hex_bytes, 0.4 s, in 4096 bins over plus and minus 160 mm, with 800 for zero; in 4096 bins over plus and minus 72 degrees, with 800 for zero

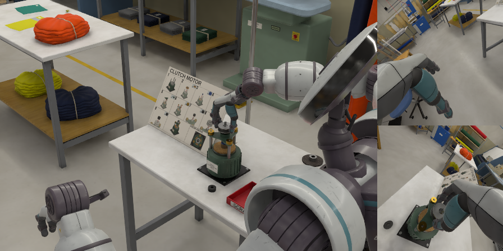R 140 945 1661, 1 100 0, -68 1 73, 49, tips 22 21 153, 34 89 155, 9 91 154. L -349 923 982, 0 100 0, 69 0 -73, 119, tips 21 14 152, 30 -130 154, 6 -130 154. Base. Camera 1924, 0 49 87, 100 0 0

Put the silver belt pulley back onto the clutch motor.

8028017DD7FE8007F98F17FF71982181088B81B80187F81C800800800800800800000800800800800800800800800800800800800
